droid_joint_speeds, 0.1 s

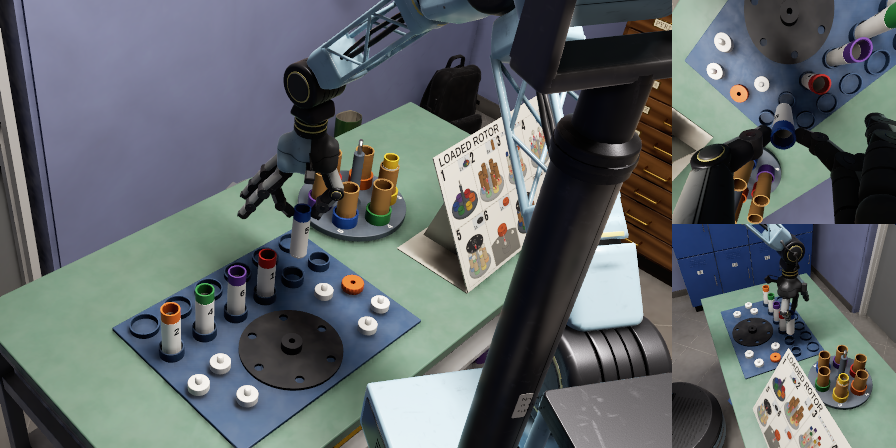R joints 1 44 22 98 -22 42 -43, 728 182 1051, 0 0 -100, 25 97 0, 27, tips 0 -27 176, 30 110 169, 0 23 178, -30 110 169. Torso joints 666. Camera -465 525 2007, 74 -26 -62, -25 -96 10

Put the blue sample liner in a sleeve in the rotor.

[0.28, 0.04, 0.10, -0.36, 0.06, 0.32, -0.37, 0.92, 0.000, 0.000, 0.000, 0.000, 0.000, 0.000, 0.000, 0.000, 0.000, 0.000, 0.000, 0.000, 0.019]
